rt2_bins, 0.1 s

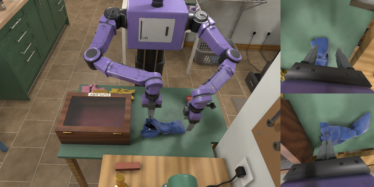R 544 -30 109, 19 0 -98, 1 100 0, 5. L 579 160 98, 0 -8 -100, 100 -1 0, 60. Base. Camera 1150 -117 931, -68 3 -73, 0 100 4

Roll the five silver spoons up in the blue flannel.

0 126 128 128 128 128 128 245 128 128 128 128 128 128 92 128 128 128
